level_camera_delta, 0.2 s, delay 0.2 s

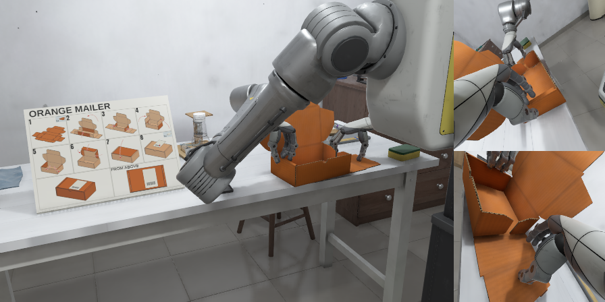R 402 488 1342, -15 99 6, -92 -16 35, 63, tips 12 11 134, 25 90 136, 7 91 135, -11 91 131. L 159 434 1194, 5 100 6, -87 7 -49, 18, tips 15 -31 134, 25 -70 135, 6 -60 130, -11 -70 131. Base. Camera 1263, -1 32 95, 100 3 0

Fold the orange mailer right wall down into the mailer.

R499508501500500502499t500501500i500499500m500500500r500500500 L504485504495506502514t500500500i500499500m501471512r500499500 B500500500
